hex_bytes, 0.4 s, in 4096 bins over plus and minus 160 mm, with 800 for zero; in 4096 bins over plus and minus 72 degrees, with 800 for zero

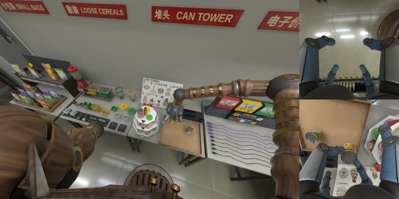R 194 747 433, 0 100 0, -62 0 78, 45, tips 0 -32 178, 117 0 176, 0 33 177, -117 0 176. L -749 903 143, 0 100 0, 89 0 45, 120, tips 0 70 179, 69 0 179, 0 -69 179, -69 0 179. Base. Camera 930, 0 76 65, 100 0 0

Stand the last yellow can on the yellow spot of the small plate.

971B124D58088006F1D8780080080080080080080080080080080080080080080080080080061F800800800800800800800800800800800800800800800
